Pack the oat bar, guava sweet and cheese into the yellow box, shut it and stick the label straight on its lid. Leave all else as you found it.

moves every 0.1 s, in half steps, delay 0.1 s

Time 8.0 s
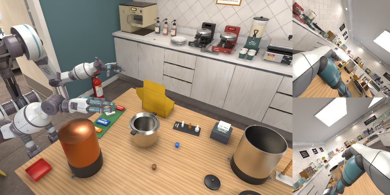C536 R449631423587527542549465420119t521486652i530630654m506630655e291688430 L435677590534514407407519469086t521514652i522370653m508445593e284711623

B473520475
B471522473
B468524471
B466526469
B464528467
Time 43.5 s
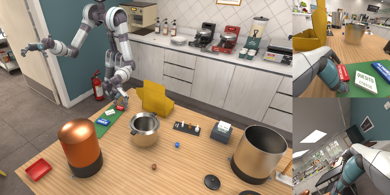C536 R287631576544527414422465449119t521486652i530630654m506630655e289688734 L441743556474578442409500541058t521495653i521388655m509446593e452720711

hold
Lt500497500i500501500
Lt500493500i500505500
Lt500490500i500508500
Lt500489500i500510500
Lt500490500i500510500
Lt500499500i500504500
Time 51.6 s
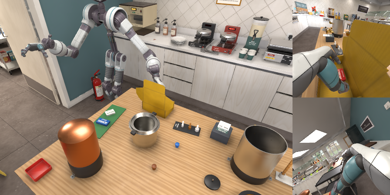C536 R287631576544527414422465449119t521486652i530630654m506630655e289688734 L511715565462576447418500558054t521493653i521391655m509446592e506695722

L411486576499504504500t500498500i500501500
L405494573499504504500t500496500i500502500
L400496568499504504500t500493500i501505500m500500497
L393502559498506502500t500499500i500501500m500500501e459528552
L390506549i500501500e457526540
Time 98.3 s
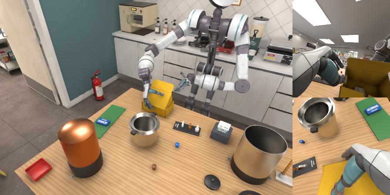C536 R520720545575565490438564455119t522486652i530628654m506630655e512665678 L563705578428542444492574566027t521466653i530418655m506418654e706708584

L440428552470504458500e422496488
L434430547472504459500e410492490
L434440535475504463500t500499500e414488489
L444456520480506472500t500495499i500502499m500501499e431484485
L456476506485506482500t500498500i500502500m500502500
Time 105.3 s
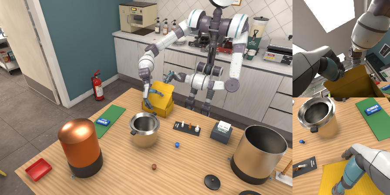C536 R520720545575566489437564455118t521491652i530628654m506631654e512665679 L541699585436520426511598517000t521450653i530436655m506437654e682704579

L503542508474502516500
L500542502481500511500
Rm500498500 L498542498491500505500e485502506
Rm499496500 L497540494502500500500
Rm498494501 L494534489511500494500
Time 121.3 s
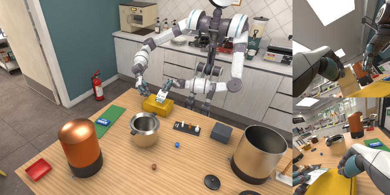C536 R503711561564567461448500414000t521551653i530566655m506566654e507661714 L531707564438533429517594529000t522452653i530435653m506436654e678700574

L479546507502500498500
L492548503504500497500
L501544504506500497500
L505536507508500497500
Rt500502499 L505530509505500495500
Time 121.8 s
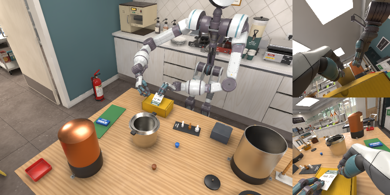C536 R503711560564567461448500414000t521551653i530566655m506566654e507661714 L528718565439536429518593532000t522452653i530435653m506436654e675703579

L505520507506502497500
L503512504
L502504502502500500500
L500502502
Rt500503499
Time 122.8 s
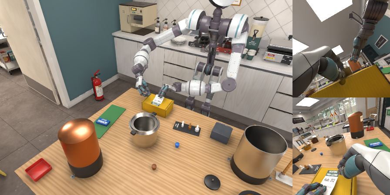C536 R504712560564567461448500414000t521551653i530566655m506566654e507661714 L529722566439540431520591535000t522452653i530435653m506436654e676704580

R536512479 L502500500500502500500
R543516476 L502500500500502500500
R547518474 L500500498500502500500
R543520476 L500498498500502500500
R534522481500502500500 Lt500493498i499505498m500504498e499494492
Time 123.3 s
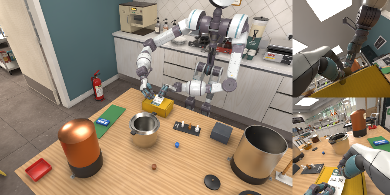C536 R515716554563567461448500415000t521551653i530566655m506566654e508663710 L529722566438540432521591535000t522452653i530435653m506436654e677703579

R521526489
R513526492
R507524495 L500502500
R504518497i500497499
R502514500
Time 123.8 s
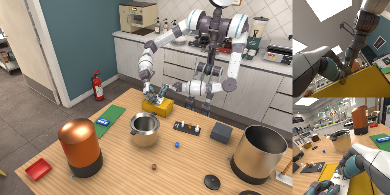C536 R518722552563567460447499415000t521551653i530566655m506565653e510666708 L529722566438540432521591534000t522452654i529435653m506436654e677703578

R502512502
R500512502
hold
hold
hold
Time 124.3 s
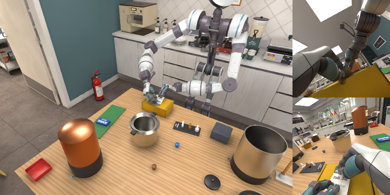C536 R519722551563567460447499415000t521551653i530566655m506564653e510667708 L529722566438540432521591534000t522452654i529435653m506436654e677703578

R500512500 L498496498t500496499i500502499m500502499
R498516498 L497494496t501500500i500501500m500501500
R498518498 L497492496t500501500i500499500m500499500
R498520498 L497492496
R498520500 L496492497
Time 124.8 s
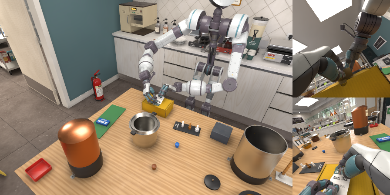C536 R518723551563566460447499415000t521550653i530565655m506561651e511667707 L529721566438540432521591534000t522454654i529435653m505435654e676702578

L497494496
L498494498t500502499i500497500m500497500
L500494500t500506499i500492500m500491500
L501494506t500510499i500488501m500488500
Rt501504499i500497499 L504496512t500510499i500487502m500488501
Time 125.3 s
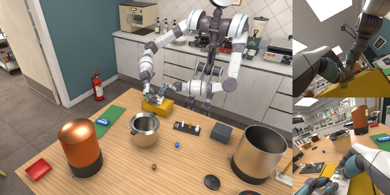C536 R518723550563566460447499415000t521550653i530565655m506560650e511668706 L529720566438540432521591535014t522462654i529427653m505427654e677702578

L506498515t499507498i500492501
L508498517i500497500
Ri500497499 L508496517t499500499
L509496519t500497499
L511498521t500495499
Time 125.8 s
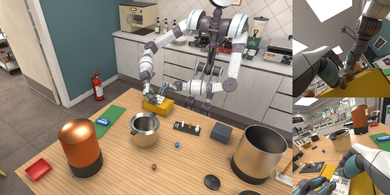C536 R518723551563567460447500415000t522549653i530565655m507556647e511667707 L530719568438539432521592534031t521471653i529420654m505420655e678703579

L511498523t501493499
L511498523t501493500
Rm499511507 L511498523t501493500e506502501
hold
L503498508t500495499
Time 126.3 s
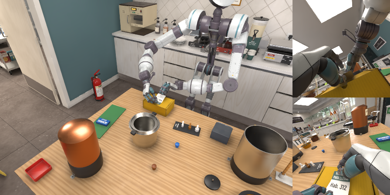C536 R518723551563567460447500415000t522550653i530565655m507557648e510667706 L533719573438539432521592534024t522464653i529420654m505420655e679704579

hold
hold
hold
R502522500t499504499
R502528500 Lt500501501
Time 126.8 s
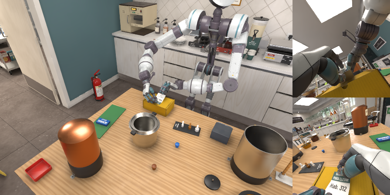C536 R518723551563567460447499415000t522550653i530565655m507557648e511667706 L533719573438540432521592534021t521461652i529420654m505420655e680704580

R502534500i500498499 Lt500503501
R500538500
R500542502
R501544504e506510497
R501544504
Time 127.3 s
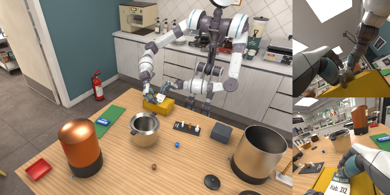C536 R518724550563566459447499416000t522550653i530565654m507554645e511668705 L534719574438540432521592534024t521464653i529420654m505420655e680704580

hold
Rt499504499
Rm499513509
L493500495
R501540508 L496500499
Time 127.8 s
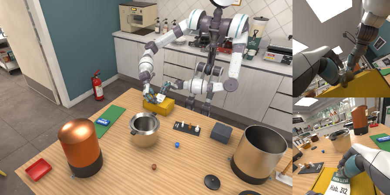C536 R518724549563567459446499416000t522550653i530565654m507554645e511667705 L534719574438540432521591535024t521464653i529420654m505420655e680704580

R501536508 L498500500
R501534506t499503498 L501500506
R501532506 L501500510
L504500512
L506500511
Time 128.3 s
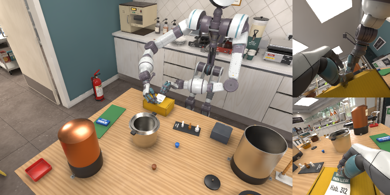C536 R518724550563567460447499415000t522550653i530565654m507555645e511667705 L535719576438540432521592534024t521464653i529420654m505420655e681705581

L506502511
L503504510
hold
hold
hold
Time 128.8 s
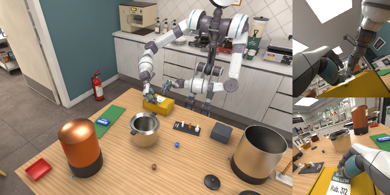C536 R518724550563567460447499415000t522550653i530565654m507555645e511667705 L536719578438540432521592534024t521464653i529420654m505420655e682706582

hold
hold
L494506497
L493506495
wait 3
R501520506 L498506502
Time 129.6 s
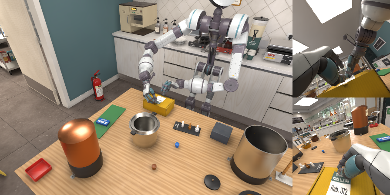C536 R518724550563567460447499415000t522550652i530565654m507555645e511667705 L536719578438539432521592534024t521464653i529420654m505420655e681706582

R501508506 L503504508
R501490504t500503499 L512500517
R505472505 L524496525e516502500
R516468516 L539492535
R528478531500502500500 L552488543t500502500i500498501m500498500
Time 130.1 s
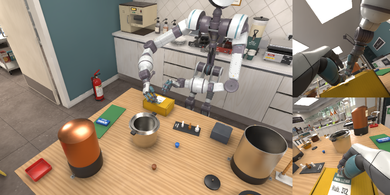C536 R519718552563567460447499415000t522550652i530565654m506566654e509664708 L542717584438540432521592534024t521464653i529420654m505420655e685707582

R536498544502504500500 L563488548
R538508545500504500500 L564484544e547506504
R529520534500502498500 L561484530t500504500i500496500m500496500e544500496
R519532520 L551486519t500501500i500499500m500499500
R509530509 L543488508t500504500i500497500m500496500
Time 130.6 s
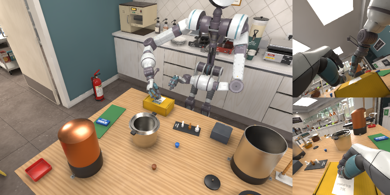C536 R527721561562567458445500417000t522550652i530565654m506567654e509663717 L557712593438540433521592534031t521468653i529416655m505416655e697708583

R505528505 L537486503t500501500i501500500m500499500
L536486501t500504500i500496500m500496500
L534486501t501500500i500499500m501500500
R501498504 L532488500t500504500i500496500m500497500
R503486504 L526488499t500501500i500499500m500499500e519492489
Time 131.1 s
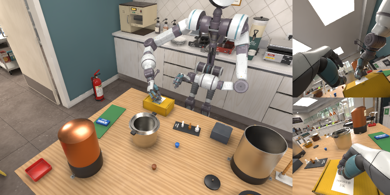C536 R527722561562567459445500417000t522550652i530565654m506567654e509663718 L565708593438540433521591534036t521470653i530413655m506414655e705707581

R508478513 L518494500t500504500i500496500m500496500
R515482522 L512496500t500506500i500494500m500493500
R516504526e497490523 Lt500510500i500491500m500490500
R513522522e500498514 Lt500511500i500490500m500489500
R508530515e503504508 Lt500512500i500489500m500489500
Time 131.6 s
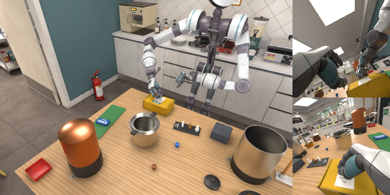C536 R530721566562567459445500417000t522550652i530565654m506567654e508661722 L568707593438540432521592534060t521482653i530402655m506401655e708706580

R505524505 Lt500509500i500491500m500492500
R502514502
R502508502
R503496504
R503486504
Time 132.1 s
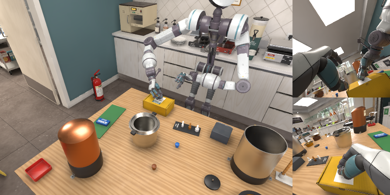C536 R531722567562567459445500417000t522550652i530565654m506567654e509662723 L568707593438540432521592534074t521489653i530395655m506395655e708706580

R508478511
R513480522
R516500526t500503500
R515520520
R510530513
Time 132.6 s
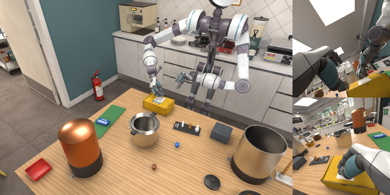C536 R533721571562567459445500417000t522550653i530565654m506567654e509660728 L568707593438540432521592534074t521489653i530395655m506395655e708706580

R503524506
R500514502 L500500498
hold
hold
hold
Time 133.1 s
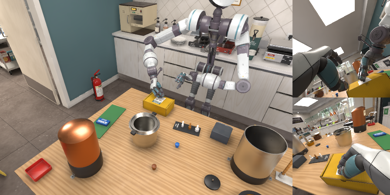C536 R534723572562567458445499417000t522550653i530565654m506566653e509661728 L568707593438540432521592534074t521489653i530395655m506395655e708706580

hold
hold
hold
L500498500
L502496502
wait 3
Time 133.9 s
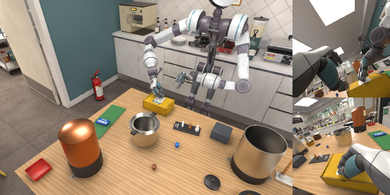C536 R534723572562567458445499417000t522550653i530565654m506566653e509661728 L569707593438540432521591534074t521489653i530395655m506395655e708706580

R500500502
R501492504
R495476509t500500499i499499500
R490462513t500498499i500502500m500501500
R483454526t500493500i500507500m500505500
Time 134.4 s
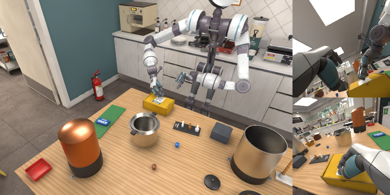C536 R533717574562567459445500417000t521549652i530566655m506567654e508658730 L569707593438540432521592534074t521489653i530395655m506395655e708706580

R477454537t500496501i500503500m500502501
R466452549t500494501i500505501m500505501
R461456556t500497500i500503500
R460458560500500500500t500495500i500506500m500506500
R460458560t500501500i500501500m500501500
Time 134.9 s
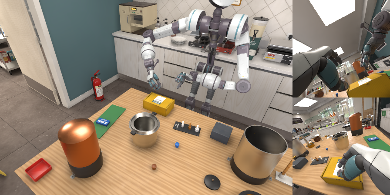C536 R524707586561567459444500417010t521542653i530573655m506573655e506644742 L569707593438540432521592534074t521489653i530395655m506395655e708706580

R465462553t500498500i500503500m500503500
R470470546m500501500
R478480533t500494500i500505500m500505500
R485486520t500492500i500508500m500507500
R493494509t500490500i500510500m500510500
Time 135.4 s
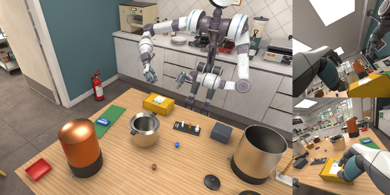C536 R517699597561567459444500417024t521536653i530580655m506580655e506634752 L569707593438540432521592534074t521489653i530395655m506395655e708706580

Rt500489500i500511500m500511500
Rt500488500i500511500m500511500
Rt500489500i500511500m500511500
hold
R500500500
